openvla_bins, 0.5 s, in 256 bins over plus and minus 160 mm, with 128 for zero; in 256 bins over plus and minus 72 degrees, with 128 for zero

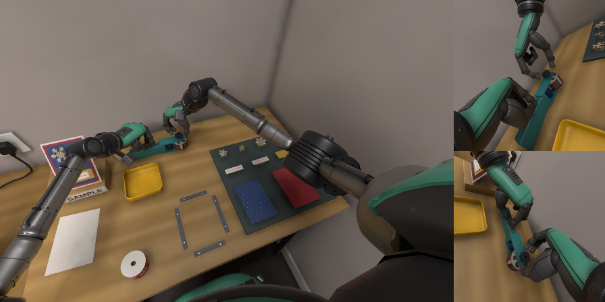R -171 -66 686, -3 64 77, -92 -31 23, 35, tips 15 22 124, 24 72 125, 6 72 125, -10 40 62, -22 40 56. L -269 -23 672, 11 35 93, -37 89 -29, 0, tips 16 -43 117, 25 -52 126, 4 -41 120, -10 -42 60, -22 -40 55. Base. Camera 557, 3 -65 -76

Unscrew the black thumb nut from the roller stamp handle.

128 128 128 125 189 201 92 128 128 128 128 127 128 128 128 128 128 128 130 128 128 129 128 128 128 128 128 128 0 128 128 128 128 128 128 128 128 128 128 128 128 128 128 128 128 128 128
